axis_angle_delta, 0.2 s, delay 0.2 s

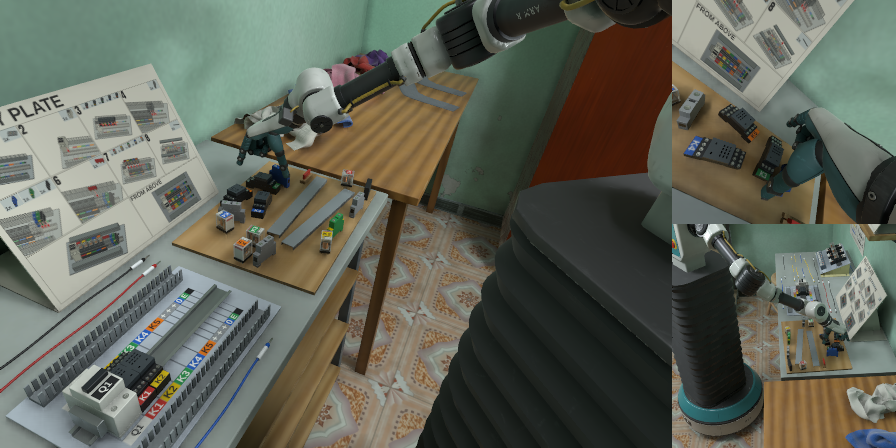R 266 -723 846, 1 0 -100, 79 -61 1, 71, tips 15 -12 123, 15 105 124, 6 44 74, -10 40 66, -22 39 60. Base. Camera 455 145 1322, -34 -75 -57, -93 34 11

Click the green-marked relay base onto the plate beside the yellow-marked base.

position: -0.2 -0.2 -0.4; rotation: -0.59 0.70 -0.41 0.3; thumb: 0.0 0.0 -0.1; index: 0.0 0.0 0.0; middle: 0.0 0.0 0.0; ring: 0.0 0.0 0.0; little: 0.0 0.0 0.0
base: 0.0 0.0 0.0
